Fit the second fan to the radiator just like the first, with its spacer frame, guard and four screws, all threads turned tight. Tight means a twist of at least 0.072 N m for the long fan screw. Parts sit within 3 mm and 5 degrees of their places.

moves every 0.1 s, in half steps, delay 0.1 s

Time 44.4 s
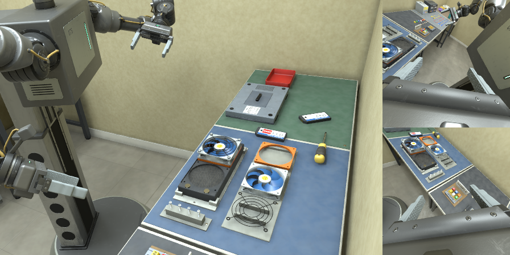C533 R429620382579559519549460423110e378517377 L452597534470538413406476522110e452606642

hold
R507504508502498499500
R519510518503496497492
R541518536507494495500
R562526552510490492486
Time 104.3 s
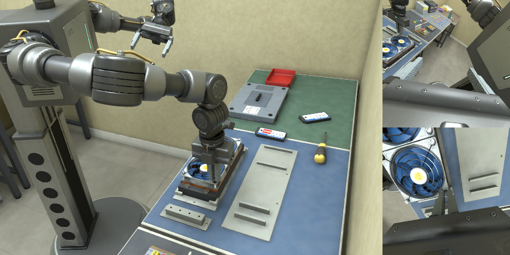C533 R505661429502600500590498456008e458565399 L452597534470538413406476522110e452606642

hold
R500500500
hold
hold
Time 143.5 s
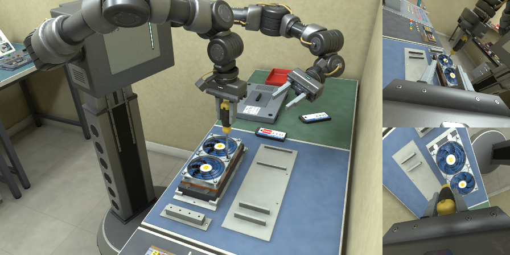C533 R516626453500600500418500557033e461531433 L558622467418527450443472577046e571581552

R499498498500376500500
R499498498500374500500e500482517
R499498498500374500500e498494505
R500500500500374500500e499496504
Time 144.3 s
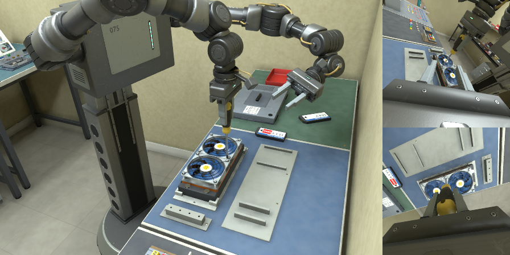C533 R516626452500600500457500410033e461526437 L558622467418527450443472577046e571581552

R500498500500372500500e500500500
R500500500500376500500e500502500
R500500500500376500500e501500502
R500500500500374500500e502502499
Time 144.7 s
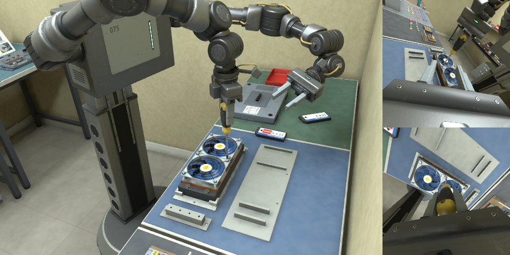C533 R517626452500600500542500409033e461526437 L558621467418527450443472577046e571581552

R501498502500376500500e502500499
R501500502500382500500e503500501
R498504501500420500500
R498508501500474500500
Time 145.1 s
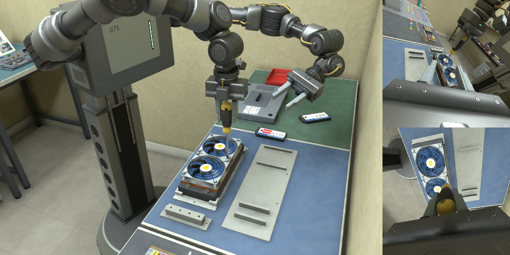C533 R517626453500600500596500471033e461526438 L558621467418527450443472577046e571581552

R500506500500542500500
R500504500500592500500
R500502500502620499500
R497502499502626499500
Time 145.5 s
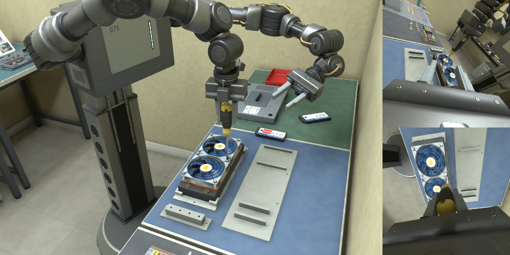C533 R517627453500600499590500457033e462528436 L558621467418527450443472577046e571581552

R497502499502626499500
R497502499502626499500
R498502501502628499500e500526483
R498502501502626499500
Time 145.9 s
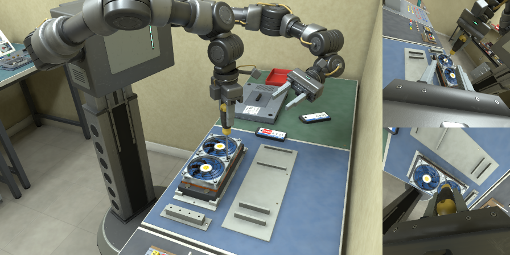C533 R517627452500600499526499403033e462534432 L558622467418527450443472577046e571581552

R498502501502626499500
R498502501502626499500e500514489
R498502501502628499500e503508497
R499502503502626499500e501498502
